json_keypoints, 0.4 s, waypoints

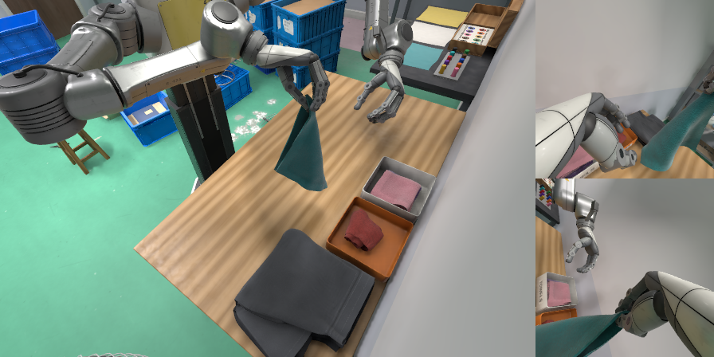R 623 -26 1238, 55 -1 -83, 53 77 34, 0, tips 17 44 134, 26 58 136, 6 58 134, -11 53 132. L 634 186 1113, -16 -79 -59, -98 20 0, 39, tips 14 -23 134, 25 -78 136, 6 -78 135, -11 -79 131. Base. Camera 955 -396 1601, -51 36 -78, 64 76 -7
{"right": {"points": [557.0, -24.4, 1338.2, 617.7, -33.4, 1234.7, 628.4, -18.0, 1241.5], "thumb": [17.5, 44.0, 133.9], "index": [25.6, 58.2, 136.1], "middle": [5.8, 58.4, 134.4], "ring": [-11.2, 52.8, 131.7]}, "left": {"points": [653.2, 280.6, 1184.3, 605.4, 191.6, 1113.1, 663.3, 179.9, 1113.3], "thumb": [14.0, -22.9, 134.3], "index": [24.7, -78.4, 135.5], "middle": [6.2, -78.0, 135.0], "ring": [-11.1, -79.3, 131.1]}, "base": [0.0, 0.0, 0.000]}

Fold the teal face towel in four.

{"right": {"points": [571.7, -8.7, 1342.1, 619.8, -35.6, 1235.1, 634.7, -23.4, 1240.5], "thumb": [19.5, 60.2, 127.9], "index": [22.3, 46.0, 131.3], "middle": [6.6, 55.7, 133.5], "ring": [-11.2, 53.6, 131.7]}, "left": {"points": [643.5, 276.8, 1178.5, 600.3, 184.8, 1108.3, 658.2, 175.8, 1108.8], "thumb": [14.0, -23.7, 134.3], "middle": [6.2, -77.9, 135.0], "ring": [-11.1, -78.4, 131.1]}, "base": [0.3, 0.6, 0.000]}
